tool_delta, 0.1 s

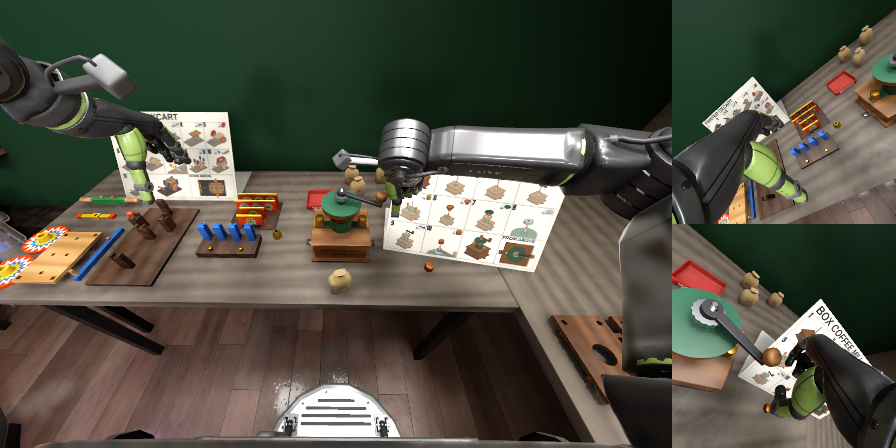R 143 356 394, 17 98 -5, 27 1 96, 19, tips 16 23 107, 17 69 108, 7 43 74, -10 40 66, -21 39 59. L -296 228 330, 0 100 0, 0 0 -100, 96, tips 15 12 123, 21 -106 124, 4 -106 125, -13 -107 122, -28 -104 102. Base. Head 0 47. Camera 556, 0 73 69, 100 0 0

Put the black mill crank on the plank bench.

R538505470501495508498t501502499i500498499m499500500r500500500l500500500 L500500500 B500500500
